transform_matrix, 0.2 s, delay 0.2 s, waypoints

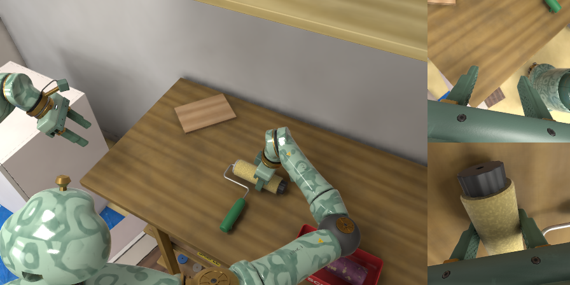R 556 -417 800, 11 15 -98, -80 60 0, 52. L 613 82 1035, -1 -55 -83, -100 -3 3, 59. Base. Camera -103 -260 1778, 65 -1 -76, -8 -99 -6
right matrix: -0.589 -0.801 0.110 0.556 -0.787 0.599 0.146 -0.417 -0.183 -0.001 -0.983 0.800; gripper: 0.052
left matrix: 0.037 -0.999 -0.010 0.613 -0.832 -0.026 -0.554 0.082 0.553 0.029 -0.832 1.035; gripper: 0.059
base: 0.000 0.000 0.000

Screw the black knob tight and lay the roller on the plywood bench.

right matrix: -0.588 -0.801 0.112 0.556 -0.787 0.599 0.148 -0.417 -0.185 -0.001 -0.983 0.800; gripper: 0.079
left matrix: 0.040 -0.999 -0.008 0.613 -0.831 -0.028 -0.556 0.081 0.555 0.029 -0.831 1.034
base: 0.000 0.000 0.001
